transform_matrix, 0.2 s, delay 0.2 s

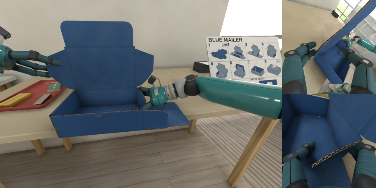R 593 -53 826, 31 87 -39, 94 -23 24, 76, tips 0 -47 145, 12 45 147, -12 47 147. L 615 188 974, 40 -84 -38, -70 -54 46, 67, tips 0 43 146, 12 -41 147, -12 -42 147. Base. Head -11 26. Camera 197 -18 1061, 88 -17 -44, -19 -98 0
right matrix: -0.116 0.943 0.312 0.593 0.440 -0.233 0.867 -0.053 0.891 0.238 -0.388 0.826; gripper: 0.076; thumb: 0.000 -0.047 0.145; index: 0.012 0.045 0.147; middle: -0.012 0.047 0.147
left matrix: 0.590 -0.704 0.396 0.615 -0.082 -0.540 -0.838 0.188 0.803 0.462 -0.376 0.974; gripper: 0.067; thumb: 0.000 0.043 0.146; index: 0.012 -0.041 0.147; middle: -0.012 -0.042 0.147
base: 0.000 0.000 0.000
head: -0.191 0.454

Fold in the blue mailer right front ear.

right matrix: -0.138 0.938 0.319 0.587 0.480 -0.219 0.850 -0.054 0.866 0.270 -0.420 0.802; gripper: 0.092; thumb: 0.000 -0.063 0.144; index: 0.012 0.047 0.147
left matrix: 0.598 -0.699 0.392 0.558 -0.076 -0.537 -0.840 0.168 0.798 0.473 -0.374 0.968; thumb: 0.000 0.042 0.145; middle: -0.012 -0.041 0.147
